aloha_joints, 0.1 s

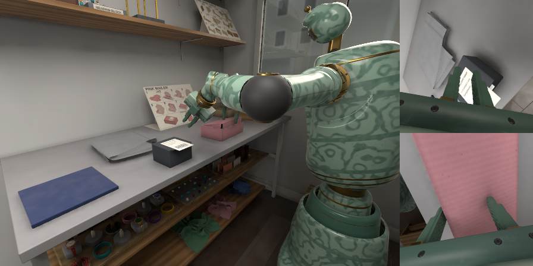R joints 101 7 -86 80 115 -112 19, 567 9 88, 13 -2 -99, 99 0 13, 69. L joints 73 87 -56 129 79 -70 -9, 532 380 154, 69 -2 -72, -71 -22 -67, 20. Torso joints 202. Base. Camera 9 909 338, 63 -72 -30, -76 -65 -2
[1.274, 1.525, -0.985, 2.256, 1.371, -1.227, -0.160, 0.18, 1.767, 0.126, -1.502, 1.390, 2.009, -1.954, 0.324, 0.63, 0.202, 0.000, 0.000, 0.000]

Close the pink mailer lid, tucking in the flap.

[1.206, 1.755, -1.062, 2.312, 1.220, -0.905, -0.386, 0.18, 1.746, 0.101, -1.495, 1.288, 2.102, -1.982, 0.265, 0.61, 0.202, 0.000, 0.000, 0.000]
